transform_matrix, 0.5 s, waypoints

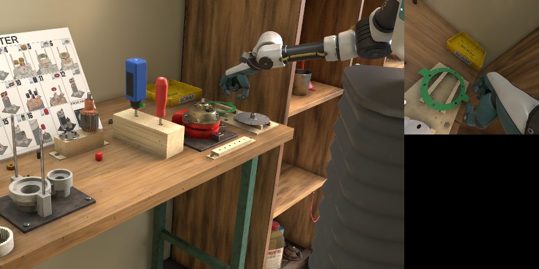R 380 -626 31, 0 1 -100, 82 -57 0, 17, tips 17 25 106, 17 69 108, 6 44 74, -10 40 66, -21 39 60. Base. Camera 351 975 557, 7 -92 -38, -99 -11 7
matrix: 0.571 0.821 0.000 0.380 0.821 -0.571 0.006 -0.626 0.005 -0.004 -1.000 0.031; gripper: 0.017; thumb: 0.017 0.025 0.106; index: 0.017 0.069 0.108; middle: 0.006 0.044 0.074; ring: -0.010 0.040 0.066; little: -0.021 0.039 0.060
base: 0.000 0.000 0.000

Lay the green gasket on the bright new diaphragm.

matrix: 0.564 0.826 -0.005 0.384 0.826 -0.564 -0.003 -0.627 -0.006 -0.002 -1.000 0.008; index: 0.016 0.069 0.108; little: -0.021 0.038 0.060
